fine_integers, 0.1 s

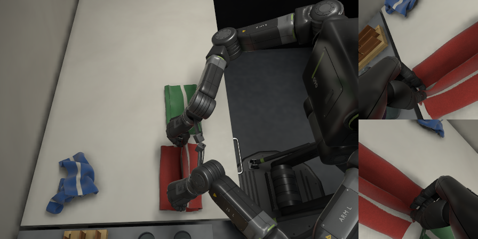R 496 10 872, -17 -1 -98, 98 -1 -17, 0, tips 15 39 124, 22 52 126, 3 51 125, -13 48 122, -27 49 109. L 495 214 872, -18 0 -98, -98 1 18, 0, tips 15 -38 125, 21 -53 126, 1 -51 125, -12 -47 122, -27 -49 110. Base. Camera 483 540 1833, 2 -55 -84, -100 3 -4
49593,1029,87247,-21428,-21242,1969,0,1536,3900,12437,2219,5230,12580,328,5090,12516,-1298,4750,12170,-2713,4915,10932,49462,21390,87188,21157,-21394,-1883,0,1506,-3766,12507,2057,-5284,12630,132,-5093,12510,-1220,-4660,12176,-2719,-4924,10960,0,0,0

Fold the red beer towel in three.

51219,1065,85628,-21446,-21254,1903,0,1943,7371,10591,1890,3244,11604,457,4181,12047,-1297,4744,12170,-2705,4912,10932,51111,21340,85452,21181,-21394,-2018,0,1970,-7644,10508,1916,-2966,11533,443,-4045,11959,-1219,-4656,12172,-2710,-4921,10961,0,0,0
